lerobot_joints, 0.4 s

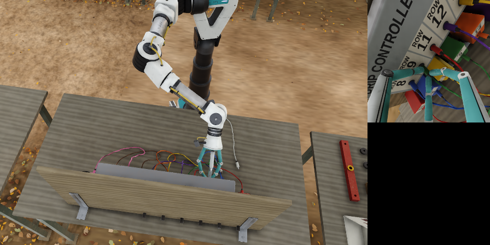R joints 95 32 -110 78 -128 60 82, 782 -206 237, 66 -23 -72, -68 23 -70, 13, tips 0 -20 200, 6 5 197, -9 5 199. Torso joints 499. Base. Camera 1186 -473 1426, -50 16 -85, 23 97 5
{"j1.pos": 95.1, "j2.pos": 31.8, "j3.pos": -109.9, "j4.pos": 78.4, "j5.pos": -128.3, "j6.pos": 60.5, "j7.pos": 82.3, "grip.pos": 7, "thumb_x.pos": 0.0, "thumb_y.pos": -19.6, "thumb_z.pos": 199.6, "index_x.pos": 6.3, "index_y.pos": 4.8, "index_z.pos": 196.9, "middle_x.pos": -9.1, "middle_y.pos": 5.1, "middle_z.pos": 198.6, "t1.pos": 499.1, "forward.pos": 0.0, "left.pos": 0.0, "turn_left.pos": 0.0}

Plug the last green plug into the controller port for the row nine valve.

{"j1.pos": 94.4, "j2.pos": 31.2, "j3.pos": -109.7, "j4.pos": 74.8, "j5.pos": -127.4, "j6.pos": 58.6, "j7.pos": 79.8, "grip.pos": 6, "thumb_x.pos": 0.0, "thumb_y.pos": -19.1, "thumb_z.pos": 199.6, "index_x.pos": -7.3, "index_y.pos": 2.8, "index_z.pos": 192.5, "middle_x.pos": 5.6, "middle_y.pos": 3.9, "middle_z.pos": 194.1, "t1.pos": 507.4, "forward.pos": -0.1, "left.pos": 0.1, "turn_left.pos": 0.0}
